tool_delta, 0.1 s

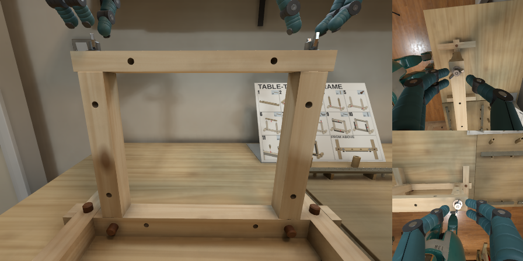R 159 -82 267, 1 100 0, 100 -1 2, 30, tips 0 -24 145, 12 22 146, -12 24 147. L -142 -84 267, 0 100 0, 15 0 99, 31, tips 0 24 145, 12 -24 147, -12 -24 147. Base. Head 0 15. Camera 265, 0 27 96, 100 0 0

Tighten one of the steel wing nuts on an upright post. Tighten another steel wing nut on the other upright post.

R497498500500500444501t500500500i500501500m500500500 L501499499500500445501t500500500i500500500m500499500 B500500500 E500500
